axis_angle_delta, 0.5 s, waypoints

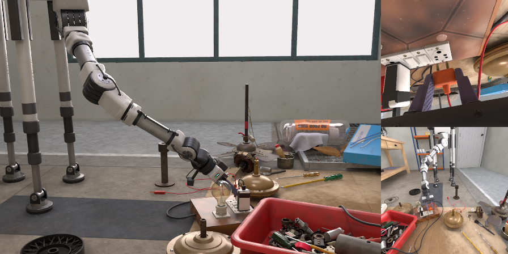R 853 -167 101, 67 22 -71, -32 95 -1, 35. Camera 870 -1581 627, -11 97 -21, 99 11 -2

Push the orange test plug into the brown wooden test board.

position: 0.2 0.0 -2.5; rotation: -0.83 -0.10 -0.55 0.1; gripper: 2.5
